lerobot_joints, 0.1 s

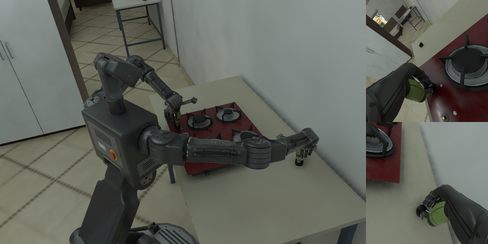R joints 86 58 -106 53 129 -44 -48, 591 -469 35, 1 0 -100, 90 45 1, 19, tips 16 30 124, 21 63 126, 4 64 126, -13 65 122, -28 66 109. L joints 104 21 -115 119 77 -102 156, 403 130 88, 0 2 -100, -51 -86 -2, 7, tips 15 -35 124, 21 -57 125, 4 -57 125, -13 -52 122, -28 -54 109. Torso joints 396. Base. Camera -432 -902 983, 54 63 -56, 70 -70 -11
{"right_j1.pos": 85.6, "right_j2.pos": 57.9, "right_j3.pos": -106.2, "right_j4.pos": 52.9, "right_j5.pos": 128.6, "right_j6.pos": -43.5, "right_j7.pos": -48.3, "right_grip.pos": 20, "right_thumb_x.pos": 15.5, "right_thumb_y.pos": 29.7, "right_thumb_z.pos": 124.0, "right_index_x.pos": 21.2, "right_index_y.pos": 63.4, "right_index_z.pos": 125.6, "right_middle_x.pos": 3.6, "right_middle_y.pos": 64.3, "right_middle_z.pos": 125.5, "right_ring_x.pos": -12.7, "right_ring_y.pos": 64.6, "right_ring_z.pos": 121.8, "right_little_x.pos": -28.0, "right_little_y.pos": 66.5, "right_little_z.pos": 109.3, "left_j1.pos": 103.8, "left_j2.pos": 20.7, "left_j3.pos": -114.9, "left_j4.pos": 118.7, "left_j5.pos": 76.6, "left_j6.pos": -101.5, "left_j7.pos": 155.6, "left_grip.pos": 7, "left_thumb_x.pos": 15.1, "left_thumb_y.pos": -34.7, "left_thumb_z.pos": 124.2, "left_index_x.pos": 20.6, "left_index_y.pos": -56.7, "left_index_z.pos": 125.1, "left_middle_x.pos": 4.3, "left_middle_y.pos": -56.9, "left_middle_z.pos": 125.3, "left_ring_x.pos": -12.5, "left_ring_y.pos": -52.1, "left_ring_z.pos": 121.9, "left_little_x.pos": -27.6, "left_little_y.pos": -54.1, "left_little_z.pos": 109.2, "t1.pos": 395.8, "forward.pos": 0.0, "left.pos": 0.0, "turn_left.pos": 0.0}

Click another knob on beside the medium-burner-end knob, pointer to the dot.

{"right_j1.pos": 84.5, "right_j2.pos": 57.5, "right_j3.pos": -105.6, "right_j4.pos": 52.2, "right_j5.pos": 129.0, "right_j6.pos": -43.1, "right_j7.pos": -49.2, "right_grip.pos": 10, "right_thumb_x.pos": 14.6, "right_thumb_y.pos": 33.7, "right_thumb_z.pos": 125.0, "right_index_x.pos": 21.2, "right_index_y.pos": 57.4, "right_index_z.pos": 125.6, "right_middle_x.pos": 3.6, "right_middle_y.pos": 58.3, "right_middle_z.pos": 125.5, "right_ring_x.pos": -12.7, "right_ring_y.pos": 58.6, "right_ring_z.pos": 121.8, "right_little_x.pos": -28.0, "right_little_y.pos": 60.5, "right_little_z.pos": 109.3, "left_j1.pos": 103.3, "left_j2.pos": 20.7, "left_j3.pos": -115.2, "left_j4.pos": 118.7, "left_j5.pos": 76.1, "left_j6.pos": -101.4, "left_j7.pos": 155.8, "left_grip.pos": 0, "left_thumb_x.pos": 16.6, "left_thumb_y.pos": -49.6, "left_thumb_z.pos": 119.2, "left_index_x.pos": 20.2, "left_index_y.pos": -48.3, "left_index_z.pos": 122.0, "left_middle_x.pos": 4.0, "left_middle_y.pos": -52.1, "left_middle_z.pos": 123.5, "left_ring_x.pos": -12.5, "left_ring_y.pos": -52.0, "left_ring_z.pos": 121.9, "left_little_x.pos": -27.9, "left_little_y.pos": -54.0, "left_little_z.pos": 109.2, "t1.pos": 395.8, "forward.pos": 0.0, "left.pos": 0.0, "turn_left.pos": 0.0}
